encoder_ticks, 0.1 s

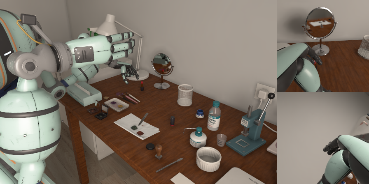R joints 35 13 -9 146 -135 80 -81, 432 -35 1267, 12 99 -3, 99 -12 1, 96, tips 15 -12 123, 21 106 124, 4 106 125, -13 107 122. L joints -5 21 52 103 41 -71 22, 407 603 858, 45 -34 -83, -60 -80 1, 48, tips 15 -3 124, 15 -90 125, 6 -44 74, -10 -40 66. Torso joints 428. Camera 565 -620 1412, -9 88 -46, 100 9 -3
2443,2195,1946,3711,509,2953,1127,96,15,-12,123,21,106,124,4,106,125,-13,107,122,1986,2292,2638,3218,2520,1237,2301,48,15,-3,124,15,-90,125,6,-44,74,-10,-40,66,428

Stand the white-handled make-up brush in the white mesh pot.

2443,2195,1946,3717,509,2953,1127,96,15,-12,123,21,106,124,4,106,125,-13,107,122,1997,2329,2627,3154,2498,1255,2277,48,15,-3,124,15,-89,125,6,-43,74,-10,-40,66,428
